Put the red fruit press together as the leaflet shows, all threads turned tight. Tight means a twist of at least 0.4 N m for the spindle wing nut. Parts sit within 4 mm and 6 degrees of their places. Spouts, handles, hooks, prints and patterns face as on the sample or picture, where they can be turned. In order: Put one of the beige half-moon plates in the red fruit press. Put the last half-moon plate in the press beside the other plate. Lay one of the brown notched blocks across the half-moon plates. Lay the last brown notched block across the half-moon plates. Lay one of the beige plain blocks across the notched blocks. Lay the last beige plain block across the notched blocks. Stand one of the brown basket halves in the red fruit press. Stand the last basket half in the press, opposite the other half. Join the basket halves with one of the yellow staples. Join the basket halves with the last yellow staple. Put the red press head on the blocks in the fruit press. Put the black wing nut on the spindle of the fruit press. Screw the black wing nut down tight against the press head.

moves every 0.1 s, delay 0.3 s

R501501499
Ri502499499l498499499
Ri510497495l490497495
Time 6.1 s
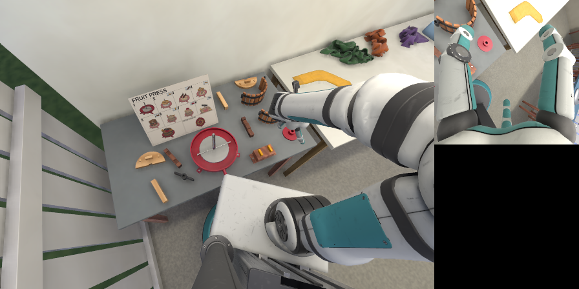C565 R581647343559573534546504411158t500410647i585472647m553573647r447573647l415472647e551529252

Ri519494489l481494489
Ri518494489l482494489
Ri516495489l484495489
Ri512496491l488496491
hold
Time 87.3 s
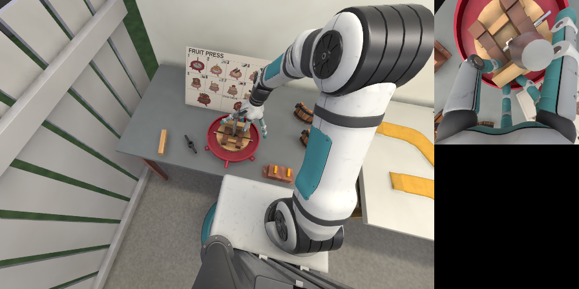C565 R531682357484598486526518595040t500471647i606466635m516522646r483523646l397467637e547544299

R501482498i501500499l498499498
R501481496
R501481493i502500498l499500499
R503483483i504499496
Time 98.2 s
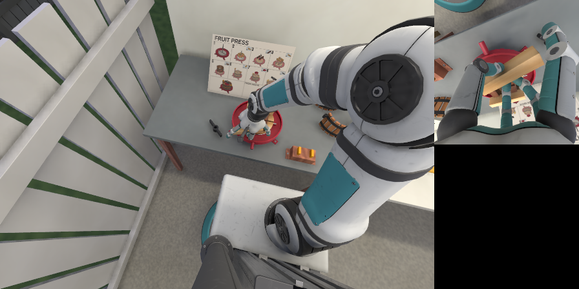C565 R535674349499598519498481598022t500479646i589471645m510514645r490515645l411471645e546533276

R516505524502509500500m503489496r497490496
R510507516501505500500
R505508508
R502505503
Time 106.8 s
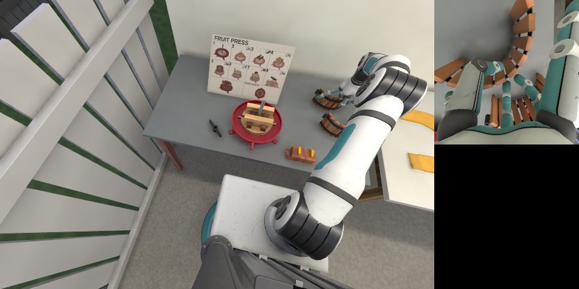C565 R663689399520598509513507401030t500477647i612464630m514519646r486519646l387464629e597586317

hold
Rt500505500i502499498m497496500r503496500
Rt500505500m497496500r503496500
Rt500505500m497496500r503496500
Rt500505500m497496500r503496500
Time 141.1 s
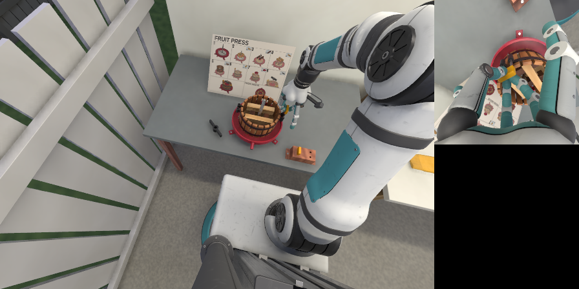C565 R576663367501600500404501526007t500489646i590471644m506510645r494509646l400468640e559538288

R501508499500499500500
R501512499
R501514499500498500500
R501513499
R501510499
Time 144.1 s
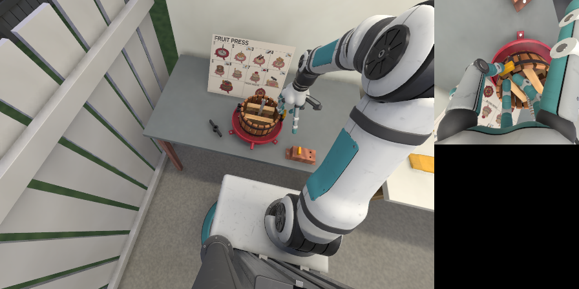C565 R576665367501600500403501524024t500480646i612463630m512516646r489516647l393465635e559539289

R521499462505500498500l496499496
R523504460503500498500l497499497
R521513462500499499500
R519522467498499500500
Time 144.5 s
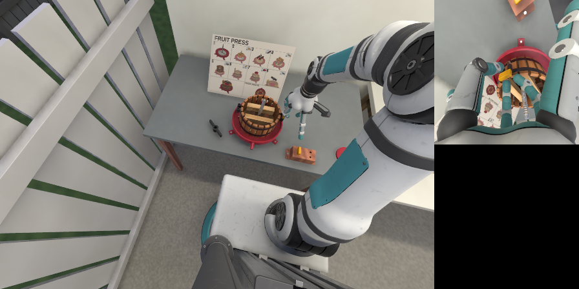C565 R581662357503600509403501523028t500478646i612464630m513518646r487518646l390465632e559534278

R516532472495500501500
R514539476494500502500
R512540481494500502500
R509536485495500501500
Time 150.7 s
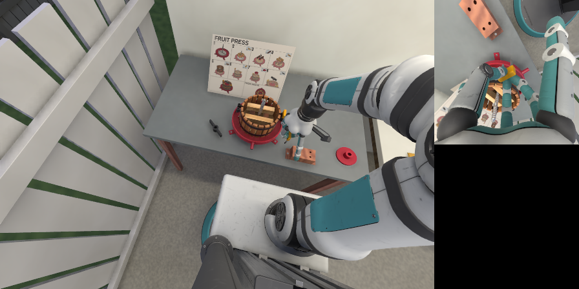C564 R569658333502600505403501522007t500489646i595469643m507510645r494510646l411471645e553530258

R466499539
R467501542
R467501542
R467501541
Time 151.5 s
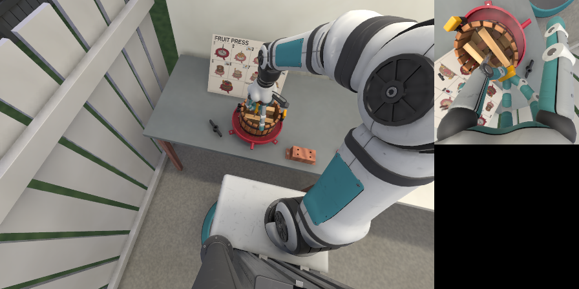C565 R538652363502600506403501522007t500489646i595469643m507510645r494510646l411471645e548533274

R484514520498500500500m491478484
R492515510498500500500
R498512503
R501507499500500500500
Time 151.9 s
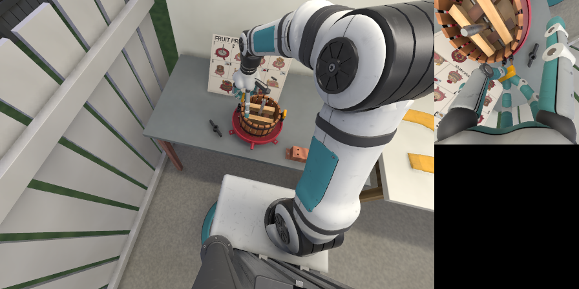C565 R526655378502600504403501523007t500489646i595469643m507510645r494510646l411471645e543539289

Rr509473480
hold
Rm492479485
hold
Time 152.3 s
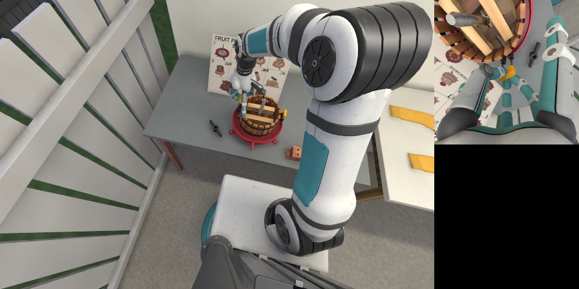C565 R525660380502600502403502523007t500489646i595469643m507510645r494510646l411471645e541542295

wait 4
R502501498500501500500
R502503497500502500500
R501504498
R500504499
R500504500m493479486r508473481
R500503500
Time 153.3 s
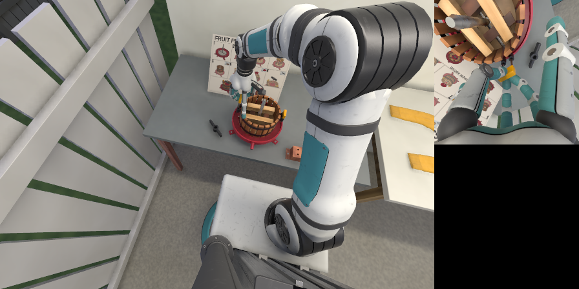C565 R525660379502600502403502524007t500489646i595469643m507510645r493510646l411471645e541542295

R500503499
R501504498
hold
hold
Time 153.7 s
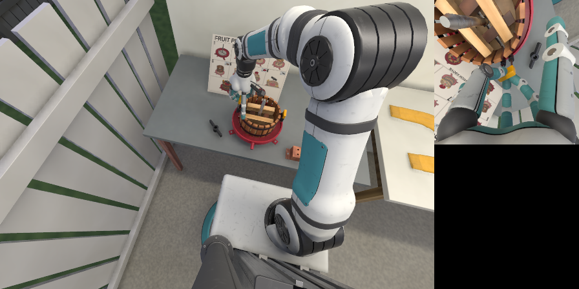C565 R525661380502600502403502524007t500489646i595469643m507510645r493510646l411471645e541543296

hold
R501504499
R501508499m494479486
R500512499
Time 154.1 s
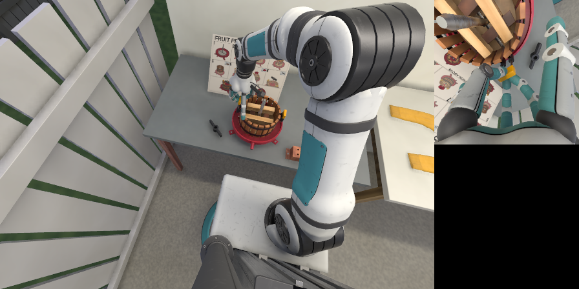C565 R525662379502600502403502524007t500489646i595469643m507510645r493510646l411471645e541543296

R500513499
R501512498
R501511498
R501508499
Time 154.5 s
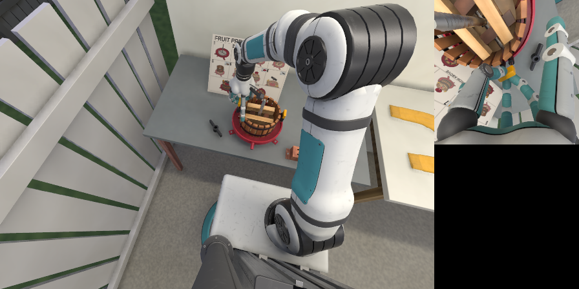C565 R525666380502600502403502524007t500489646i595469643m507510645r493510646l411471645e541544298

R501505499
hold
Rm495479487r507473481
hold
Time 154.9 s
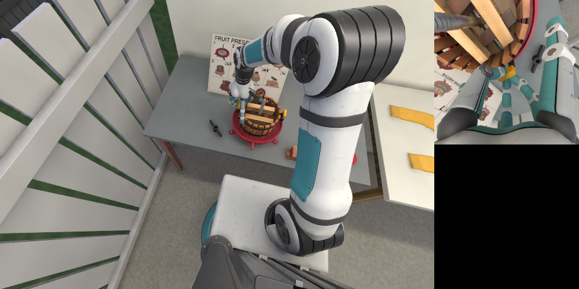C565 R525670379502600502403502524007t500489646i595469643m507510645r493510646l411471645e540546300

hold
Rt500516490m496490494r506487492
Rt500499500m499500500r500499500
Rm501500500r499500500
Rm501500500r499500500
Rt500501499m501500499r499500499
Rt500500499m501501499r499501499
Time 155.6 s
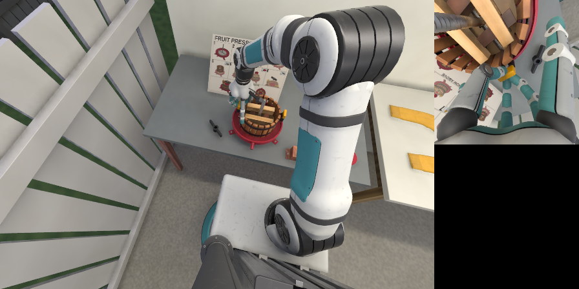C565 R525671379502600502403502524009t500488646i595469643m507511645r493510646l411471645e540546300

Rt500496499i501500499m503504499r497504499l498499499
Rt500495500i509497494m505505501r496505500l488496493
Rt500495500i513496490l485495491
Ri513496490m502502502r498502501l485495491
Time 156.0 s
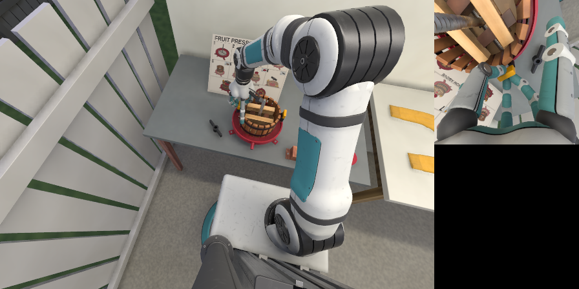C565 R525671379502600502403502524012t500486646i595469643m508512645r492512646l411471645e540546300

R500498499t500499500i508497493m500500501l488496491
R500494499l491497492
R501489499i506498495l494498494
R501484499l496499496
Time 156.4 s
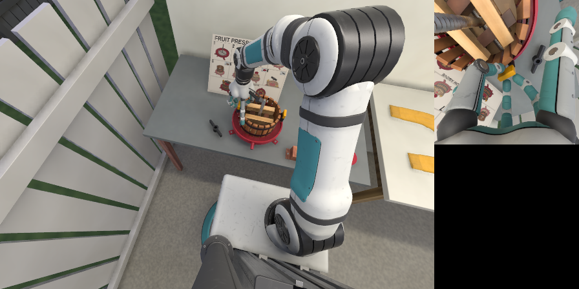C565 R525671379502600502403502524024t500480646i605466636m512516646r489516646l397467638e540546300

R506484501501500501500t500496500i504499496m502504500r497503500
R514489505502501501500t500492500m504506500r495506500
R525490510503503500500t500489500m506509500r494509500
R534486514505504500500t500489500m507510500r493510500
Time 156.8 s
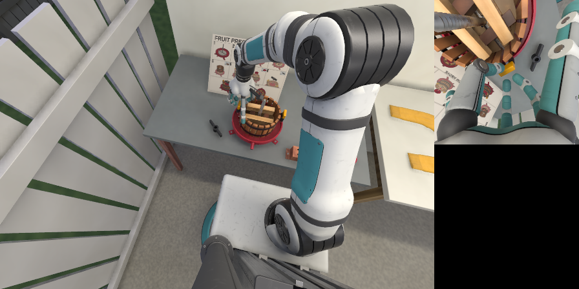C565 R525666379502600502403502524024t500480646i611464631m512516646r489516646l389464630e541544298

R541484514506504501500
R546485510505505501500
R548489503504505500500
R549494495504505499500
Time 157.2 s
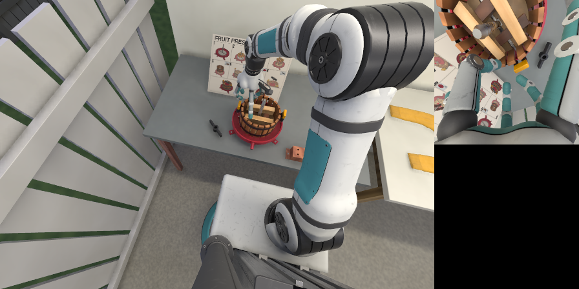C565 R535660384502600507404500528044t500469646i613463629m517524646r483524646l388464629e545542296

R550497487503506498500
R550499482502506498500
R550500481502506498500
R551501480502506498500
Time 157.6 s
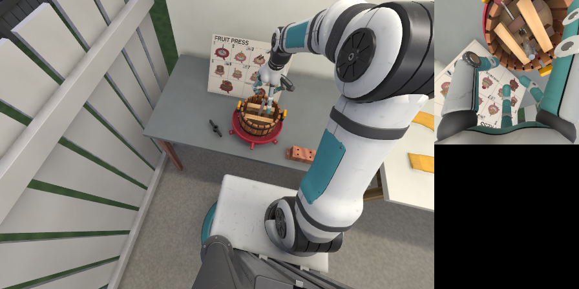C565 R555655386502599513406497535053t500466646i613463629m520528646r480528646l388464629e552540292

R551501480502506498500
R550501480502506498500
R550501480502506498500
R550501480502506498500
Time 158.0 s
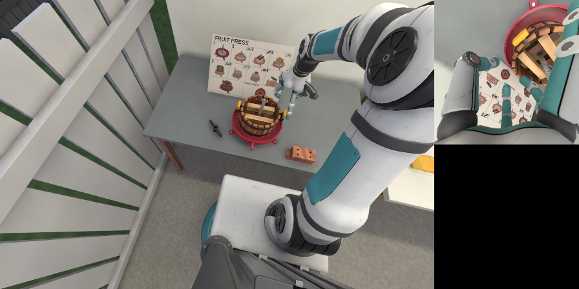C565 R578655379505599516410498543053t500466646i613463629m520528646r480528646l388464629e558537286

R551501481502505498500
R550501481501505498500
R548504479501506499500
R545510478500506500500
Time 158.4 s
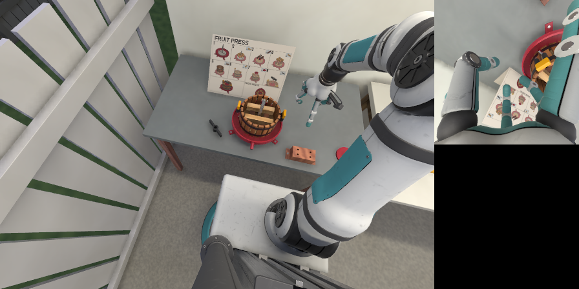C565 R600655370509598519414498551053t500466646i613463629m520528646r480528646l388464629e563536281

R541518476498505501500
R537526474497505502500
R534531473496505503500
R533532472496504503500
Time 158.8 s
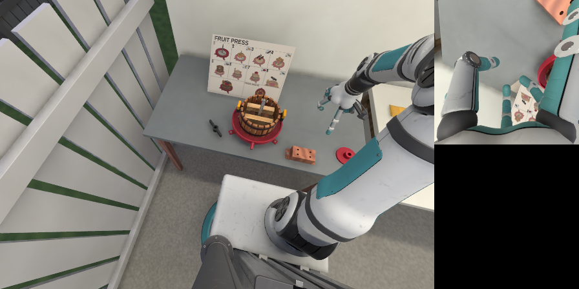C565 R621657361511598519419498558053t500466646i613463629m520528646r480528646l388464629e570537280

R533532472496504503500
R533533472495505503500
R533533472495505503500
R532533472495504503500
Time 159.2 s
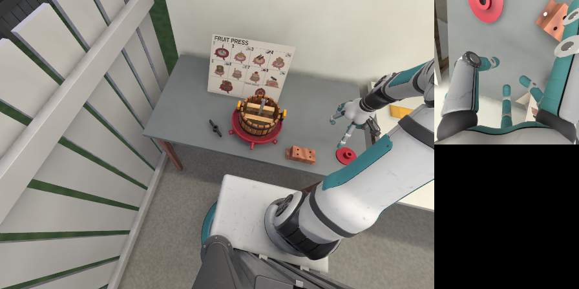C565 R637669350508599513423497564053t500466646i613463629m520528646r480528646l388464629e581542284

R530532474495504502500
R527530477496504502500
R520526482497503501500
R512520488498502500500
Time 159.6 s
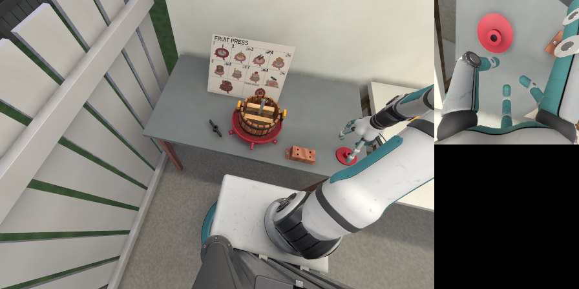C565 R651684337502600506428498569053t500466646i613463629m520528646r480528646l388464629e595551287

R505512494499501500500
R501505498
hold
hold
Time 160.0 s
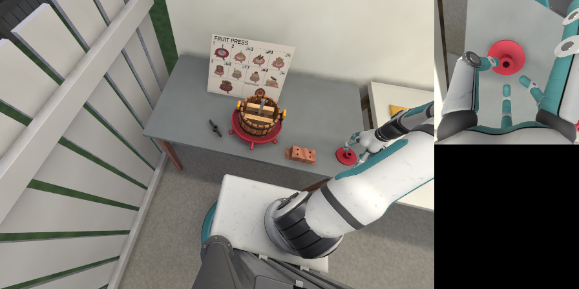C565 R660695329500600501431500572053t500466646i613463629m520528646r480528646l388464629e604559289

hold
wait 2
R499500500
hold
hold
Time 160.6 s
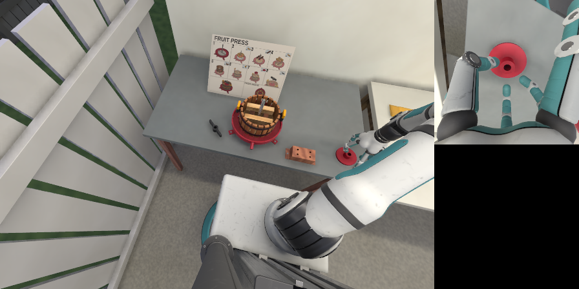C565 R661697329500600500431500572053t500466646i613463629m520528646r480528646l388464629e605560289

R499501499
hold
R499501499
R499506500
R499512500
R499517499
R498518499
R499514499
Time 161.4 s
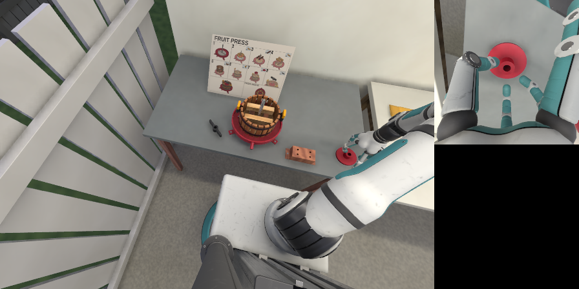C565 R661698329500600500431500572053t500466646i613463629m520528646r480528646l388464629e605561289

R499509499
R499504499
hold
Rt500501500m500499500r501499500
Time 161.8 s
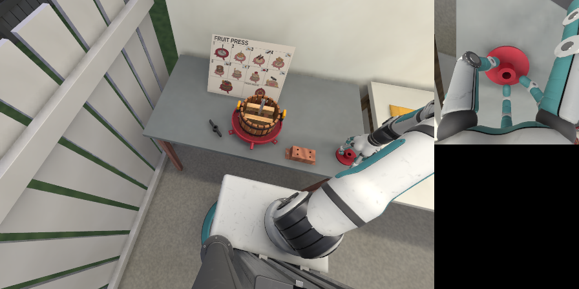C565 R660705329500600500431500572053t500466646i613463629m520528646r480528646l388464629e608565291

Rt500504500m498496500r502496500
hold
Rt500504500m497497500r503496500
Rt500504500m497497500r503496500
Rm497497500
Rt500504500m498496500r503496500
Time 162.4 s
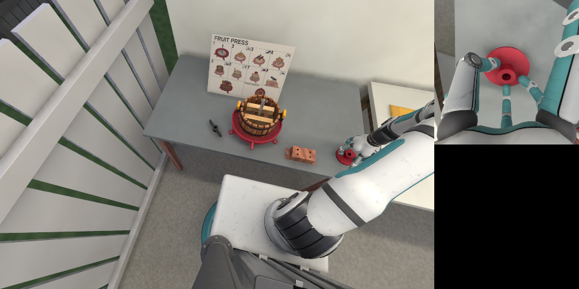C565 R660705329500600500431500572048t500469646i613463629m519526646r481526646l388464629e608565291

Rt500504500m498496500r503496500
Rm497496500r503496500
Rt500504500m497496500r503496500
Rt500499500m497496500r500500499
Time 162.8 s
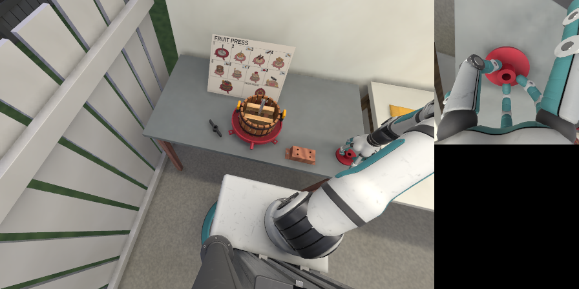C565 R660705329500600500431500572039t500473646i613463629m516522646r484522646l388464629e608565291

Rm499498500r500500499
Rt500504498i499500501m498497498r503496498l500500501
R500501499t500509496i495502505m496494496r506492496l503500503
Rt500507498i494502505m497496497r505494498l506502505
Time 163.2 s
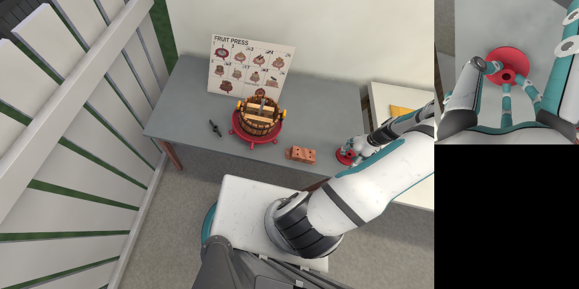C565 R660705329500600500431500572032t500475647i613463629m514519647r486520647l388464629e608565291

R500497499t500507497i494502505m496495497r504494497l506502505
R499492499t500507497i494502505m496495497r504493497l506502505
R499483500t500508496i494502505m496494497r505492496l506502505
R500476500t500509496i494502504r505491496l506502505
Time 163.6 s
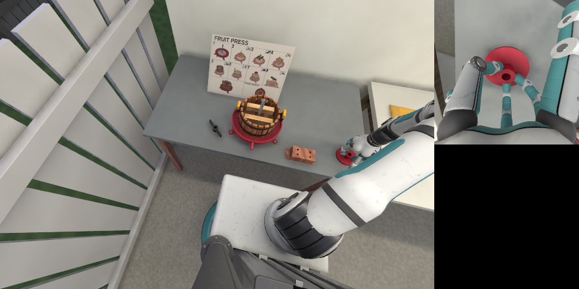C565 R660705329500600500431500572030t500476646i608465633m513518646r487519647l392465633e608565291

R499476499t500504499i494502504r503496498l506502504
R499480499i494502504m499498499r502498499l506502504
R500489500t500494504i513496490m502503503r498504503l488496490
Rt500497504m501502504r499502504
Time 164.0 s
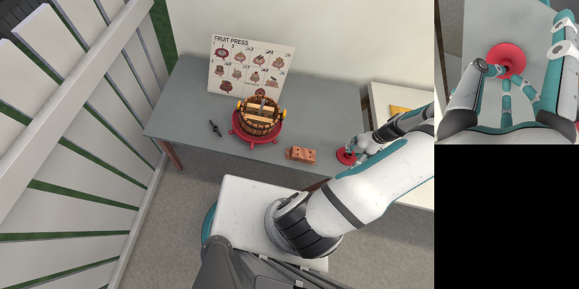C565 R660697329500600500431500572015t500484642i601467639m509513643r491512643l398467638e605561289

Rt500499503i512496490m500501503l488496490
R499500499t500503501m498498501r501498501
R499500499t500505500m497496500r503496500
Rt500505500m497496500r503496500
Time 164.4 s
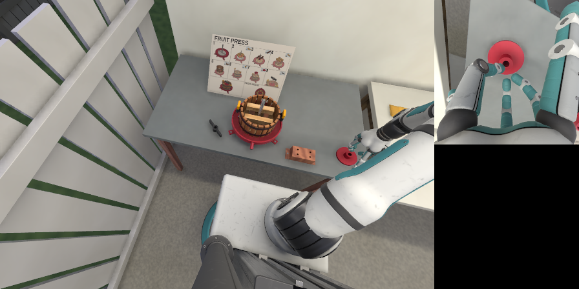C565 R660693329500600500431500572020t500481646i610464632m511514646r490514646l390464631e603558288

Rt500505500m497495500r503496500
Rt500505500m497495500r503495500
Rt500505500m496495500r503495500
Rt500505500m495494502r505494502
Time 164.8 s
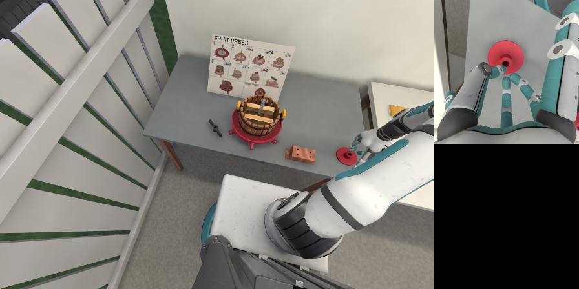C565 R660693329500600500431500572010t500487647i610464632m508511647r493510647l387463629e603558288

Rt500499500i504499496m497497502r503498502
Rt500494500m503506499r497507499
Rt500490500m504507495r499504494
Rt500488500m505510496r494512497
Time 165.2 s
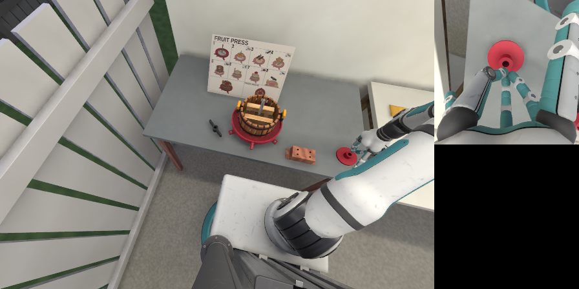C565 R660693329500600500431500572002t500492647i610464632m507507651r493507651l387463629e603558288

Rt500488500m507512497r493512497
Rt500488500m508512500r491513500
Rt500489500m508511500r491511500
Rt500490500m507510500r492511500
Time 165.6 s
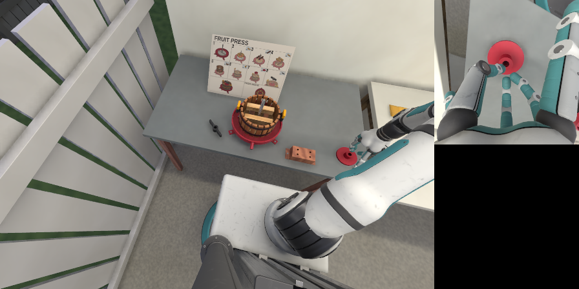C565 R660693329500600500431500572018t500481647i611464631m510513647r491512647l387463629e603558288

Rt500493500m505507500
Rr497504500
hold
hold
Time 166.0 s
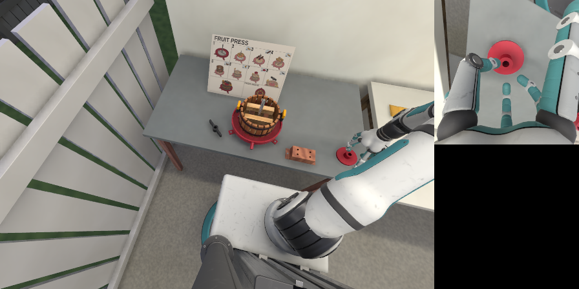C565 R660693329500600500431500572048t500467647i611464631m518525646r481526646l387463629e603558288

hold
R500505499
R500512499
R500518499500499500500
R500521500
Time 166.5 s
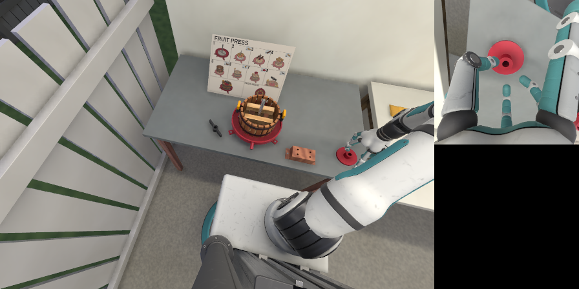C565 R660693329500600500431500572054t500465647i611464631m521528647r480528646l387463629e603558288

R501520500
R500518499
R500513499
R499508499
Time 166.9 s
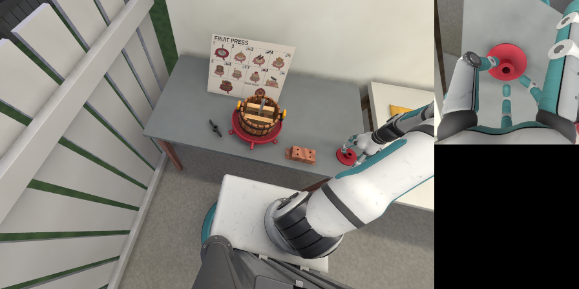C565 R661701329500600500430500572054t500465647i611464631m521528647r480528646l387463629e606562290

R499504499
hold
hold
Rt500502500i502499498m499498500r501499500
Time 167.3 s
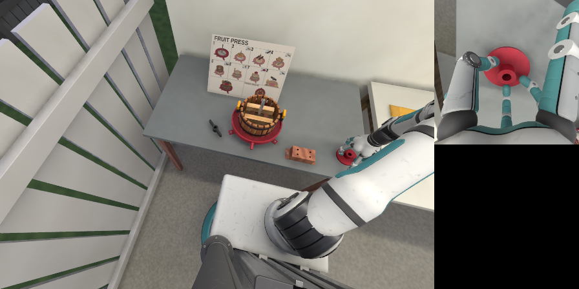C565 R661706329500600500430500572054t500465647i611464631m521528647r480528646l387463629e608566291

Rt500505500m497496500r503496500
Rt500505500m497496500
Rt500505500m497496500r503496500
Rt500505500m497496500r503496500
Rt500505500m497496500r503496500
Rt500505500m497496500r503496500
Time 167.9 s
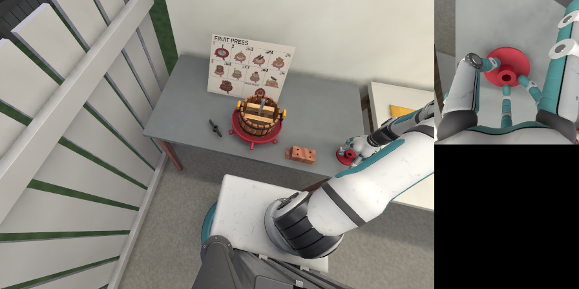C565 R661706329500600500430500572047t500469647i612464630m519525647r481525646l387463629e608566291

Rt500505500m497496500r503496500
Rt500505500m497496500r503496500
Rt500500499m497496500r501500500
Rt500504498m498497498r502497498
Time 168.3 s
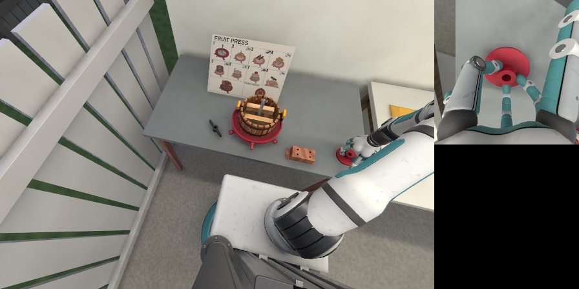C565 R661706329500600500430500572035t500475647i612464630m515521647r485521647l387463629e608566291

Rt500510495i499500501m495493496r505492496l504501504
Rt500517492i495501504m492489493r508488493l506502505
Rt500513494i492502507m494491495r507490495l506502505
R500499500l506502505
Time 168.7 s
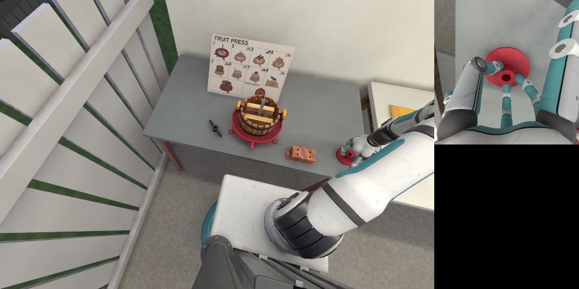C565 R661706329500600500430500572031t500476647i612464630m513518647r486520647l387463629e608566291

R500496500i494502505r506490495l506502505
R499492499i495502504l506502505
R499483499t500514493i496502503m493490494r506488494l506502504
R499475499t500515492m492489493r507487493l506502504
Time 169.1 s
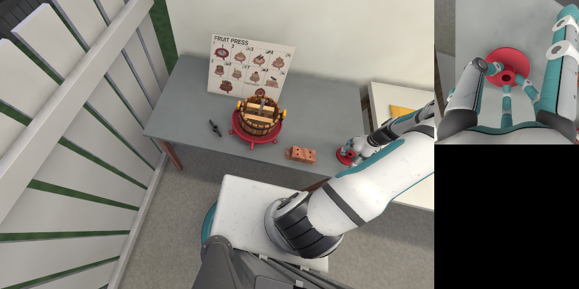C565 R661706329500600500430500572029t500478646i605465636m513518647r487519647l394466635e608566291

R500472500t500517491i498501501m491488492r508486492l505502503
R500476500i498501501m492488492l506502503
R499486500i497501502
Ri496501503l505501503
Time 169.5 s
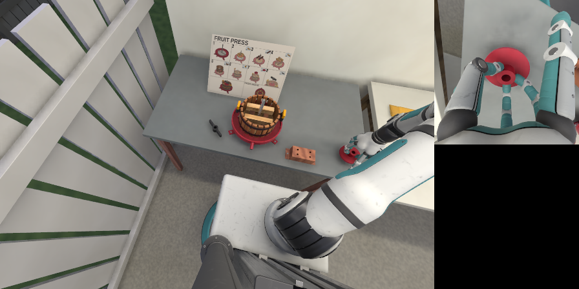C565 R661698329500600500430500572029t500478646i600468640m512518646r486519647l401468640e606562290

Ri496501502m493488493l505501502
R500499499i499500501
Ri501499499
Ri500500499
